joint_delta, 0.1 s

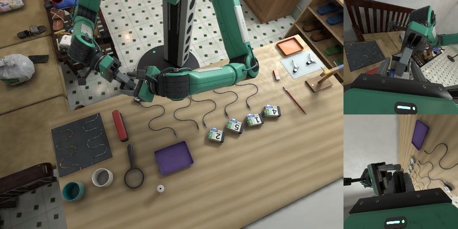R joints 51 -2 -45 82 -101 62 -126, 601 229 262, -3 93 -37, -4 -37 -93, 21. L joints 39 47 -24 102 -74 74 -37, 605 216 276, 17 -87 -47, -95 -26 15, 59. Torso joints 641. Camera 835 539 869, -33 -20 -92, -54 84 1

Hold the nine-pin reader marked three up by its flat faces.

R501500499500499501503479 L501501499502498500501515
